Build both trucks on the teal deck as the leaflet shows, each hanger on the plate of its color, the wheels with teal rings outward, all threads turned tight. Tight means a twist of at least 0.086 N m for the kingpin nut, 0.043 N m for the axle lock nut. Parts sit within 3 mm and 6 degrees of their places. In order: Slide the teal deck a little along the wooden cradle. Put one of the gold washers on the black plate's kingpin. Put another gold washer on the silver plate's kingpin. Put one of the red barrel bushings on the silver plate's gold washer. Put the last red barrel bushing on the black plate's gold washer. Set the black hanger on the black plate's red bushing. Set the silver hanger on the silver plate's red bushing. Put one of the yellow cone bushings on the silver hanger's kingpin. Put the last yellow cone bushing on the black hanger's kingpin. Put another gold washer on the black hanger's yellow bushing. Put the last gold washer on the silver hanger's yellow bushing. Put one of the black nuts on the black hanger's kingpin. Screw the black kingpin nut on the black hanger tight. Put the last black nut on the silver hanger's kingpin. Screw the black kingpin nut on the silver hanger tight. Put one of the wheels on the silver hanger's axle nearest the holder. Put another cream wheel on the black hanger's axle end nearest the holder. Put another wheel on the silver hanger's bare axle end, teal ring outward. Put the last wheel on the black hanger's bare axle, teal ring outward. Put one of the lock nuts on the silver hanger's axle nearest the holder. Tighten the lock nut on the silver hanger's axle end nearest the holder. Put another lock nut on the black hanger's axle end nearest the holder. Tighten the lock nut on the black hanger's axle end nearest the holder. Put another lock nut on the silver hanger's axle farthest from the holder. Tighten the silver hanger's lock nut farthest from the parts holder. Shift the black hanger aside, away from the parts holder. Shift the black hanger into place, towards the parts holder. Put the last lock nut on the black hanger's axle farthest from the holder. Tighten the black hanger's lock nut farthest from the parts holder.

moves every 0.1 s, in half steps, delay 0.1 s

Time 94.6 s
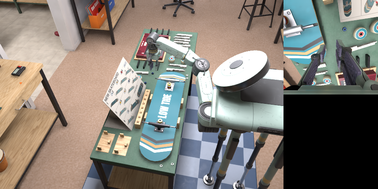C546 R503803599500600500411500545027e576768552

R474536500500506500500
R458558501500510500500
R451568500500512500500
R447572503500514500500
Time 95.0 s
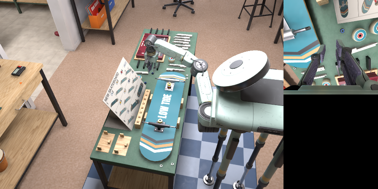C546 R498809599500600500413500549027e572771553

R447574503500514500500
R454562503500512500500
R467546500500510500500
R483524499
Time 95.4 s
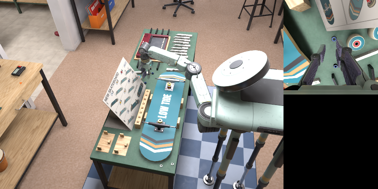C546 R488824600500600500418500557027e564778554

hold
R501500502
hold
R500502500
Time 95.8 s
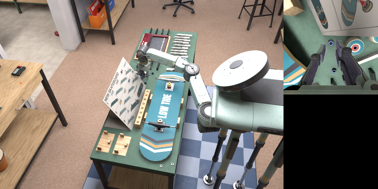C546 R485827600500600500419500559027e562779554

R500520500
R499542503
R499552503500502500500
R500546500
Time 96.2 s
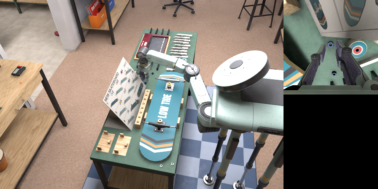C546 R485833600500600500419500559027e563781555

R500524500
R500510500
hold
R499500498500500500473
hold
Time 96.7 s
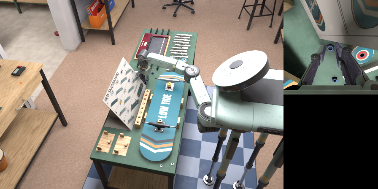C546 R485837600500600500420500559027e563784555

hold
hold
hold
hold
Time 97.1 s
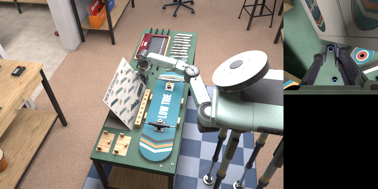C546 R485837600500600500420500560017e563784555

hold
hold
R500478500
R502456499
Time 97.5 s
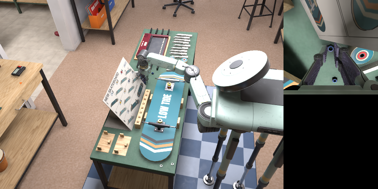C546 R485837600500600500420500559016e563784555

R506438494501498502500
R512432485
R529426467500496500500
R543426449499492498500
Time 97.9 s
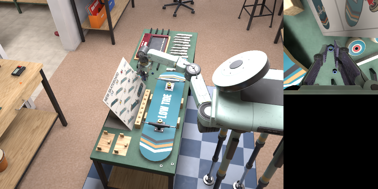C546 R486826598499600500419499559016e565779554

R553428438499490498500
R555428434499490498500
R555432430499490498500
R553434426497490499500
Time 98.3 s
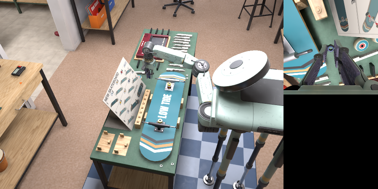C546 R496811587500600501416499554016e578771553

R546446416497490499500
R536460407497490499500
R524478395499488498500
R513492390497488499500
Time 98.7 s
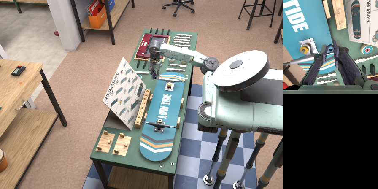C546 R506800570499600501412499548016e590765550

R506504390497490499500
R502508387497490499500
R501508386497490499500
R501508386497490499500
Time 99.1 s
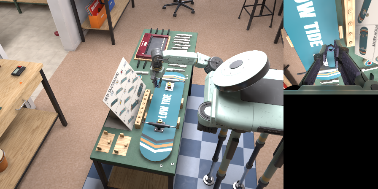C546 R508799547500600501409499541016e595763548

R503510389497492499500
R502510387497490499500
R500510388498490501500e466508510
R501510386498490501500e455508512
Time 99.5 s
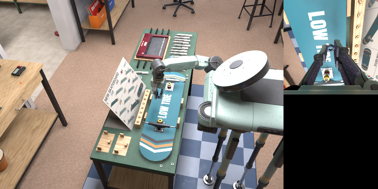C546 R508801524500600501406500535016e593761547

R501510386497490499500
R500508391497490499500
R501506405497492499500e441500504
R501506426498494501500e443514508
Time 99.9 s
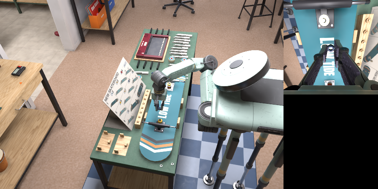C546 R508803501500600501404500528016e583759548

R500504460
R499500484
hold
hold
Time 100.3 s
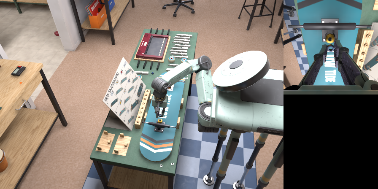C546 R509803491499600501403499525016e576760549

hold
hold
R499508487499498498500
R497516476
R496520479
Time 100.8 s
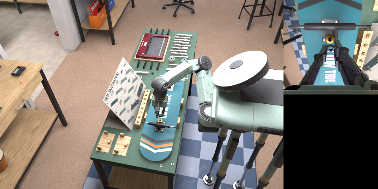C546 R508804491500600500403500525016e575760549

R499518491
R501518497
R500516500
R500510500
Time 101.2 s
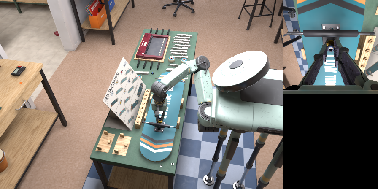C546 R508808488500600500403500524016e573761549

hold
hold
R500502500500544500500e503494498
R500502500500588500500e500500500
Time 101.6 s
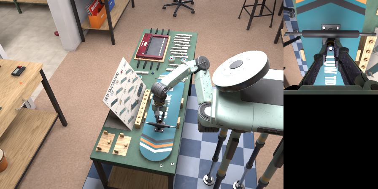C546 R508809488500600500403500526016e573761549

R500502500500610500500e500500500
R500502500500608500500e502498499
R500502500500610500500e500500500
R500502500500610500500e498502501
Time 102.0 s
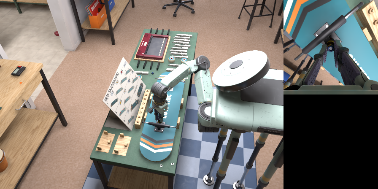C546 R508809488500600500448500586016e573760549

R500502500499610498500e502498499
R500502500500608500500e503494498
R500502500500612500500e500500500
R500502500500610500500e498502501
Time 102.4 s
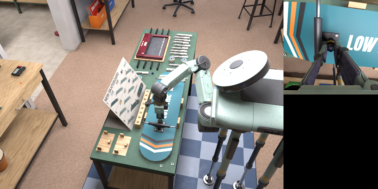C546 R508809488500600500525500597016e574760549

R498502501499608498500e501498497
R498502501500608500500e502494496
R500502500500612500500e500500500
R500502500500610500500e493510504
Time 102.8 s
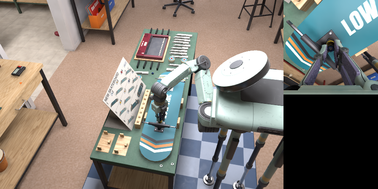C546 R508809488500600500585500552016e574759549

R500502500500612500500e504492495
R500502500500602500500e506490494
R500502500500566500500e502498499
R500502500500528500510
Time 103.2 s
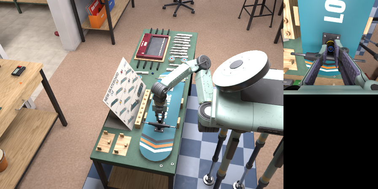C546 R508809487500600500598500480016e574759548

R500502500500504500506
hold
hold
R499500503500492500500
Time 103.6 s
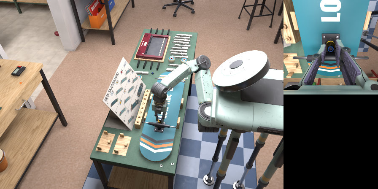C546 R508809487500600500597500475023e574759548

R500498500500456500500
R500498500500416500500
R500498500500394500500
R498498501500390500500e474538512
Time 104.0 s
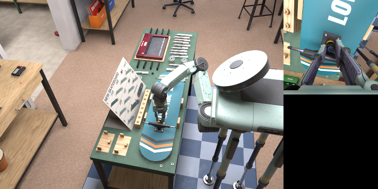C546 R508809488500600500599500515023e571764551

R500496500500392500500e491508501
R502496499500392500500e501494497
R502498499500392500500e497500499
R500500500500390500500e496502500
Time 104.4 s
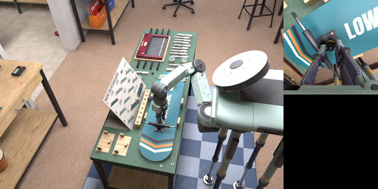C546 R508808488500600499559500581023e568769552

R500500500500392500500e500498500
R500500500500388500500e503494498
R500502500500392500500e501502502
R500502500500390500500e497506502
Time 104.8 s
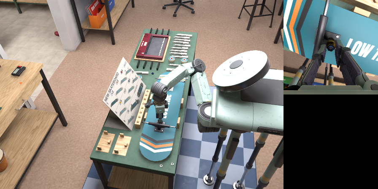C546 R508808488500600500486500599023e568768552

R500504500500390500500e501502502
R500504500500390500500e503498501
R500504500500392500500e501502502
R500502500498396501500e503502501
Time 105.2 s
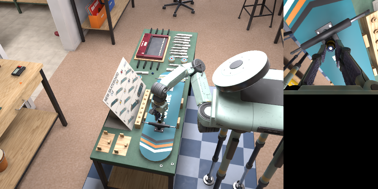C546 R508809488501600500420500560023e568769552

R500502500498434501500
R500500500500472500500
hold
hold
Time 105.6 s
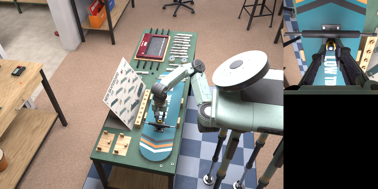C546 R508809488500600500403500524023e568770552

R500500500500546500489
R500498500501590502500
R500498500501610502500e535444480
R500500500498612501500e522468486
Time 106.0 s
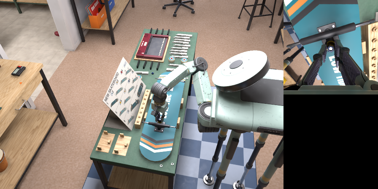C546 R508809487500600500420500560017e571764551

R498500501498610501500e508488495
R498500501500610500500e500500500
R498500501500608500500e497504502
R498500501500612500500e502498499
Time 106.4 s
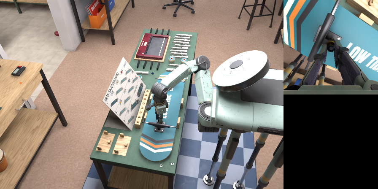C546 R508809487500600500486500599017e573760549

R498500501500608500500e502494496
R498500501500610500500e500500500
R498500501500610500500e497504502
R498500501500610500500e500498500
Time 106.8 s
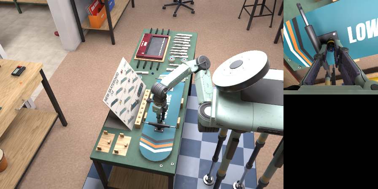C546 R508809487500600500560500580017e574760549

R498500501500610500500e498502501
R499500503500610500500e498504501
R499500503500608500500e502500499
R499500503500594500510e505494497
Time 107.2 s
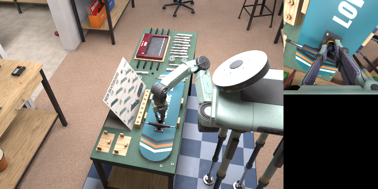C546 R508809487500600500599500513017e573760549

R500498500500522500506
R500496500500444500500
R499496498500400500500e457564522
R500498500502392499500e469542515
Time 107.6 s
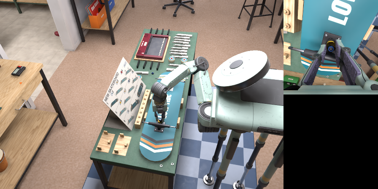C546 R508809488500600499599500514023e572763550

R500498500502390499500e488510503
R502498499500390500500e497500499
R502498499500390500500e498504501
R500500500500390500500e502498499
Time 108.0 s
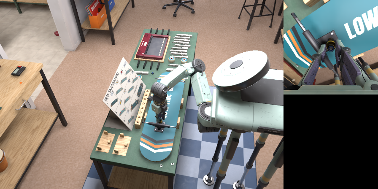C546 R508808487500600500561500579023e568768552

R500500500501390502500e503494498
R500500500500390500500e500500500
R502500499500388500500e497506502
R500502500500390500500e500502500
